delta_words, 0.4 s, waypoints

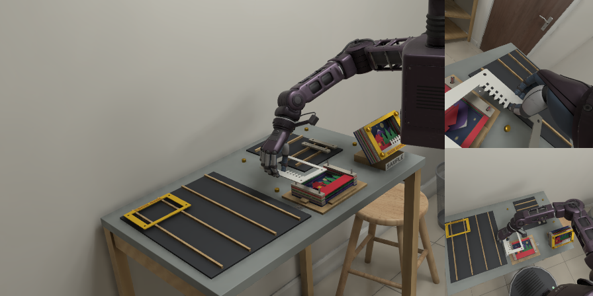R 78 747 1419, 2 99 -11, -69 -6 -72, 17, tips 13 25 105, 17 55 105, 3 54 105, -11 53 102, -23 51 92. Base. Camera 834, -5 42 91, 99 11 0

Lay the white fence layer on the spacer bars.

R right 37 up 2 near 6 ccw 26 tipleft 1 close 15t499513496i501494499m500497499r500499500l500501500 B500500500
